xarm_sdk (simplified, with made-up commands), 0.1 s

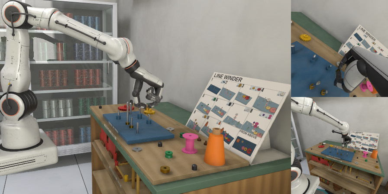R 534 -268 114, 1 0 -100, 98 -20 1, 2, tips 24 48 155, 26 79 157, 9 64 90, -15 61 80, -31 59 72. Base. Camera -91 -1173 389, 55 81 -20, 83 -56 2
arm.set_servo_cartesian([533.7, -267.8, 113.6, 179.5, -0.2, 78.6])
arm.set_gripper_position(14)
arm.move_thumb(24.3, 47.8, 155.1)
arm.move_index(26.4, 78.9, 157.2)
arm.move_middle(9.2, 63.8, 89.7)
arm.move_ring(-14.5, 60.8, 79.8)
arm.move_little(-31.2, 59.3, 72.0)
base.move(0.0, 0.0, 0.0)

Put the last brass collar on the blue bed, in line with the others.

arm.set_servo_cartesian([488.7, -297.3, 115.1, 180.4, -0.1, 78.6])
arm.set_gripper_position(0)
arm.move_thumb(25.1, 53.7, 152.7)
arm.move_index(27.1, 73.1, 154.9)
arm.move_middle(9.2, 63.9, 89.7)
arm.move_ring(-14.8, 61.1, 79.7)
arm.move_little(-30.6, 59.3, 71.8)
base.move(-0.1, 0.1, 0.0)
